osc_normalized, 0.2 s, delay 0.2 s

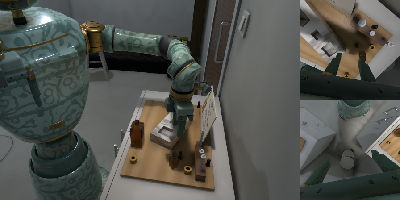R 390 -131 314, 0 0 -100, 0 100 0, 110. L 547 271 135, -1 0 -100, 84 -54 -1, 44. Base. Camera 881 -142 600, -62 54 -56, 66 76 0

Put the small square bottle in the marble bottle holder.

[0.000, 0.000, 0.000, 0.000, 0.000, 0.000, -1.00, 0.045, -0.061, -0.094, 0.007, -0.005, 0.115, 0.19, 0.000, 0.000, 0.000]
